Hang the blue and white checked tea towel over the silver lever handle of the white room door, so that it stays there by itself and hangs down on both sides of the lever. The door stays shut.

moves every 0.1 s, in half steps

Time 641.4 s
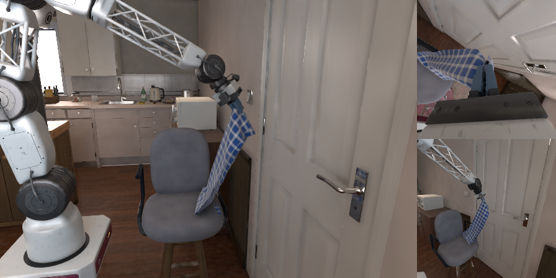C515 R537532492561579506571448453004e366434452

R590474443480478491500
R595498446480478491500
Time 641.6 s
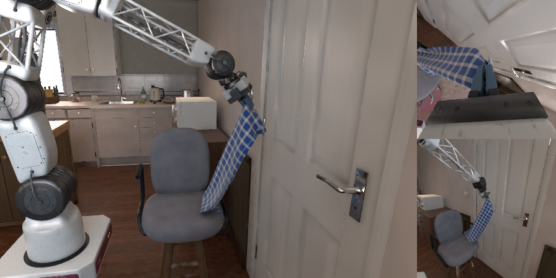C515 R546530486563578506573443463004e372434453

R593522448480476491500
R588548455478474491500
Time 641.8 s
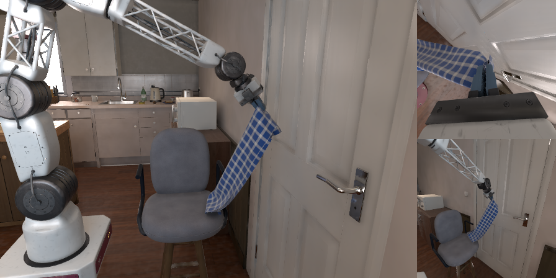C515 R554531482564576505574440471004e381435454

R581564461478472489500
R576576467478472489500
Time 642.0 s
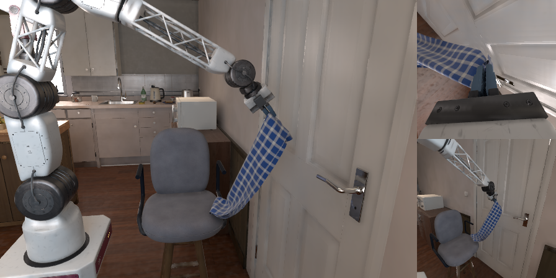C515 R565538477566574506574435486004e390436455

R572580468478472491500
R570582470478472491500
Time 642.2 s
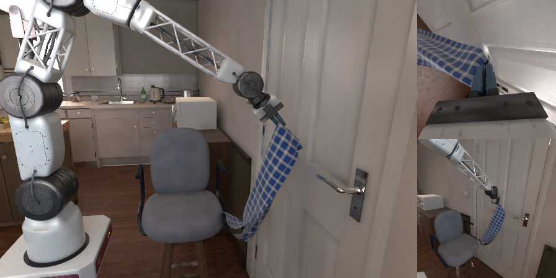C515 R573546473568573508573432499004e400439455

R564574471480476491500
R538544484487486494500
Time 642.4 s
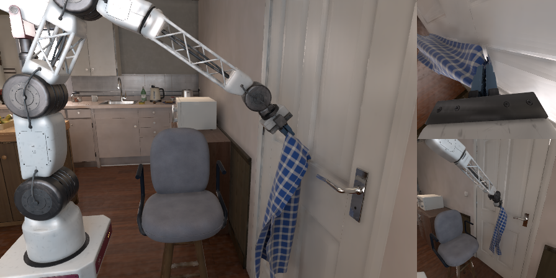C515 R578552471569572509571431508004e409442455

R512516496493494497500
hold
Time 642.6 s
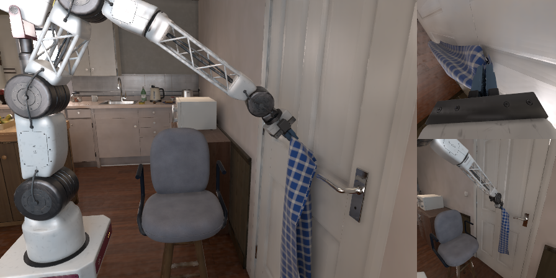C515 R582556469570571509570430514004e411442455

hold
hold
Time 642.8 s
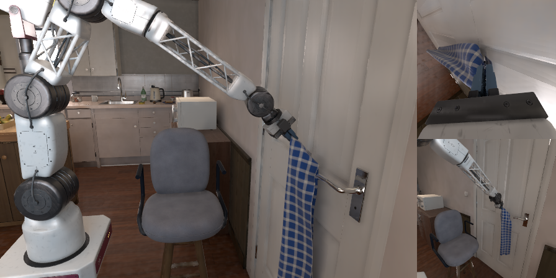C515 R581556469570571508569429514004e411442455

R500498500
hold
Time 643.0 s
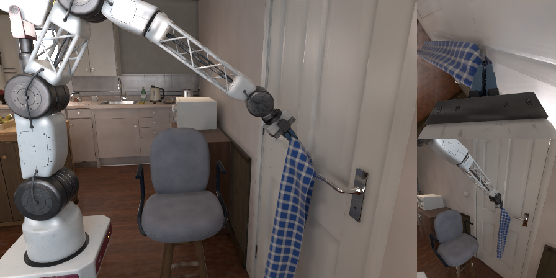C515 R581556469570571508569430514004e411442455

R500498500
hold
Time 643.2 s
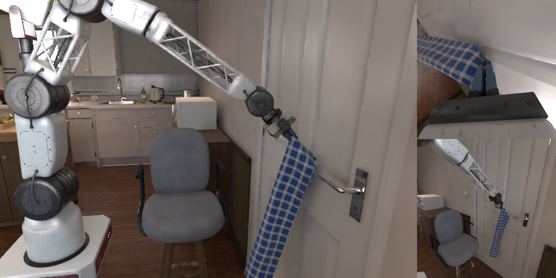C515 R582556469570571509569430514004e411442455

hold
hold
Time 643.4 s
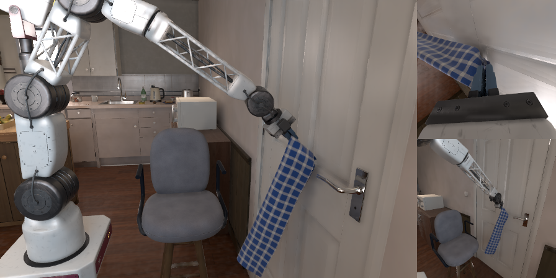C515 R581556469570571509569430514004e411442455

hold
hold
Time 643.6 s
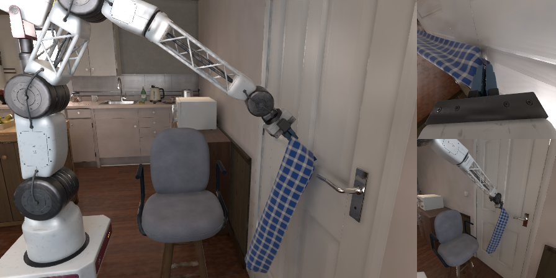C515 R581556469570571509569430514004e411442455

hold
hold
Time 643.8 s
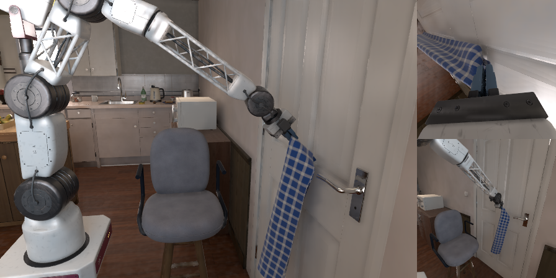C515 R581556469570571509569430514004e411442455

hold
hold
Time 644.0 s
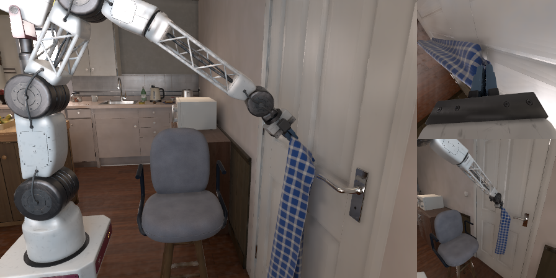C515 R581556469570571509569430514004e411442455

hold
hold
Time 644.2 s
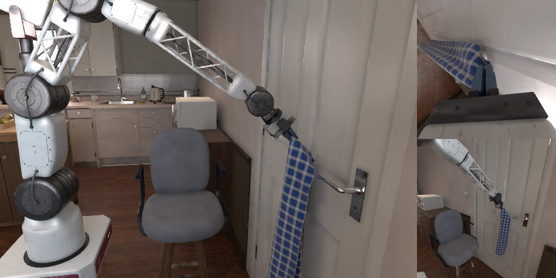C515 R581556469570571509569430514004e411442455

hold
hold
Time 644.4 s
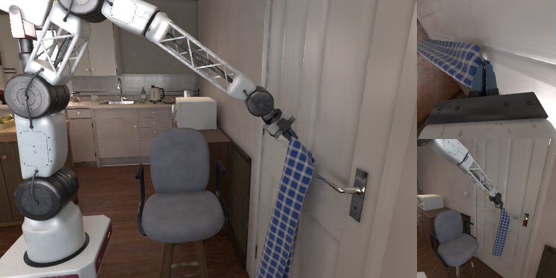C515 R581556469570571509569430514004e411442455

hold
hold
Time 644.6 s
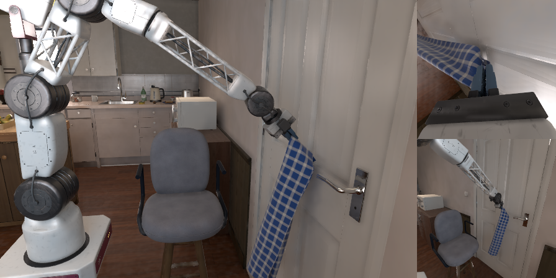C515 R581556469570571509569430514004e411442455

hold
hold
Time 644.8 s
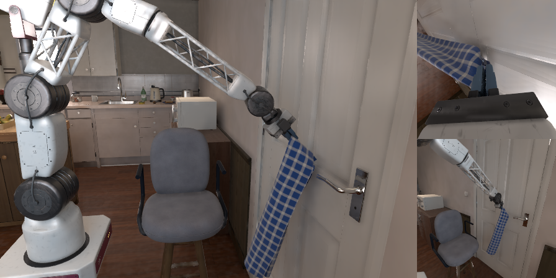C515 R581556469570571509569430514004e411442455

hold
hold
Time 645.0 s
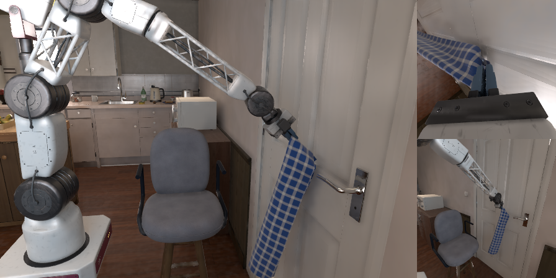C515 R581556469570571509569430514004e411442455

hold
hold
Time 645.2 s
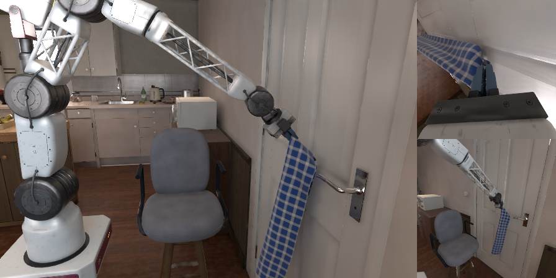C515 R581556469570571509569430514004e411442455

R517512481500500498500
R534524462499500494500
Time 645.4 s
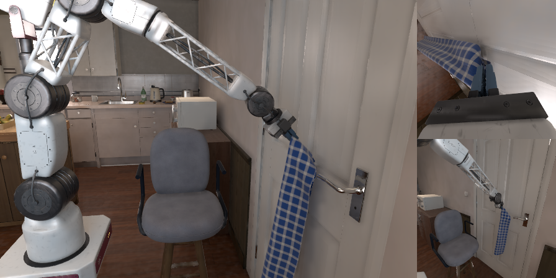C515 R583557468570570508569429514004e412443455

R543532451499500494500
R545530452497500492500
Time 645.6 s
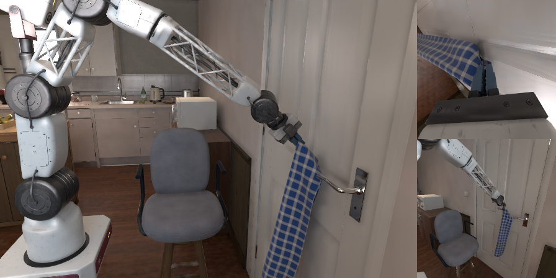C515 R587560463572569508568428515004e417446453

R543530451497500492500
R538528447
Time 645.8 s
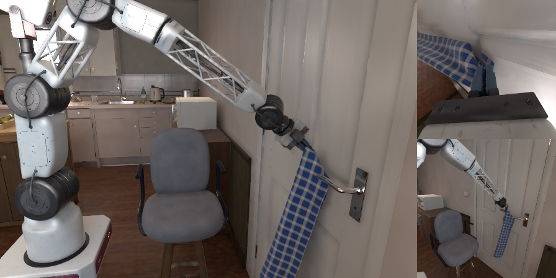C515 R592563458574567508566426516004e421449452

R533520442497500496500
R526516437497500496500
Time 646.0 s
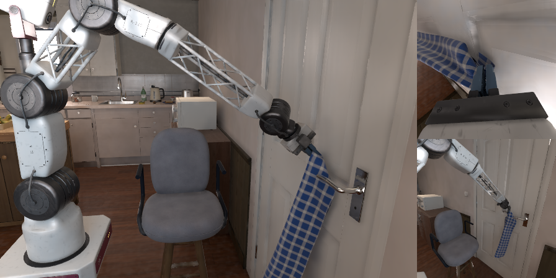C515 R596566452574567507565426516004e423453450

R520506434495500497500
R515502431e509516478
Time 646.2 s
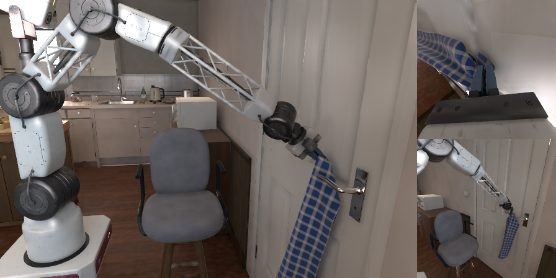C515 R597566447575566507564425517004e424457448

R513498429496500499500e509512478
R511500429496500499500e507512479
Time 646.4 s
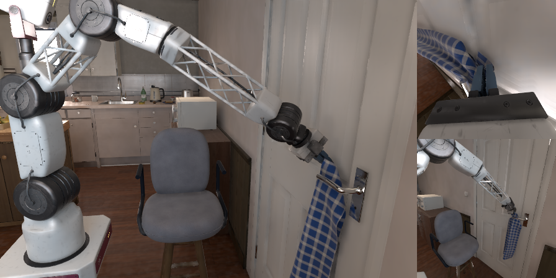C515 R599567437575566506564425518004e425458446

R511498429496500499500
R511500429496500501500
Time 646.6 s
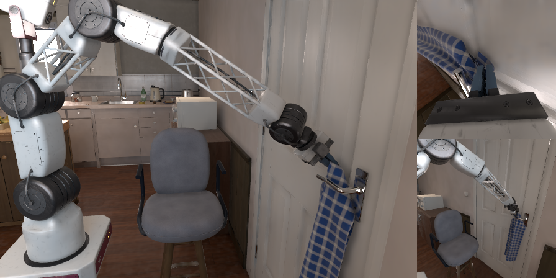C515 R600567432575566505564425519004e426459444

R513494429496500499500
R511490431494500499500
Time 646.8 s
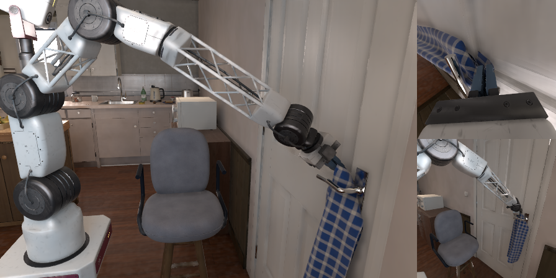C515 R601566423575566504564426520004e426461441

R509466432494502501500
R507446434493502505500
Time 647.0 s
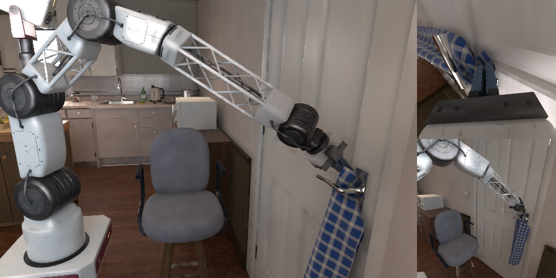C515 R602564415575566503564426522005e427460439

R506430436491502506500
R507428442491502506500
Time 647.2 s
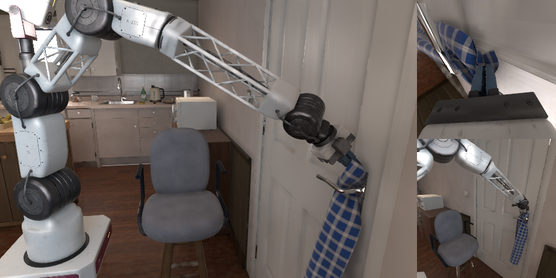C515 R603557409574568500566428523005e427457438

R504418451493502505500
R501416457493500505500
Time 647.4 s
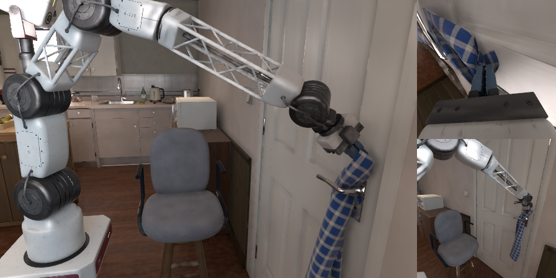C515 R603548403572569498567430525005e426454436

R497410466492500503500
R496410472
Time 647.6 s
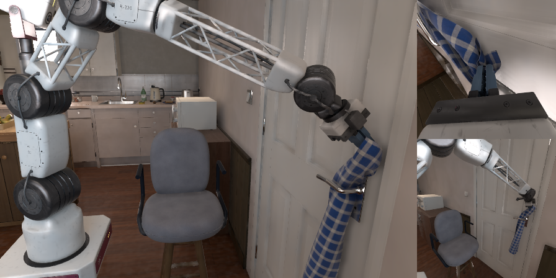C515 R603539399571570496568432526005e424452436

R494408479496502501500
R489410484496502503500
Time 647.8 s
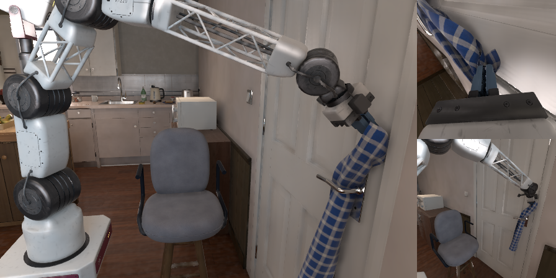C515 R603532397571570496568432527004e421450436

R471416484498504502500
R449426486500508502500
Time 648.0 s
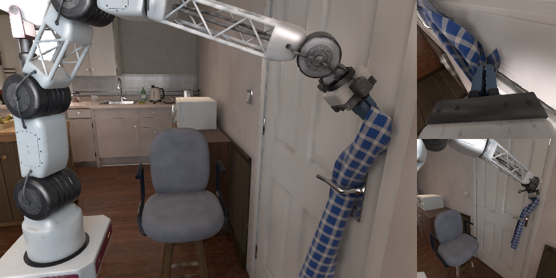C515 R601522396571571494569433527004e417448437

R419452491505516503500
R398484494511520504500
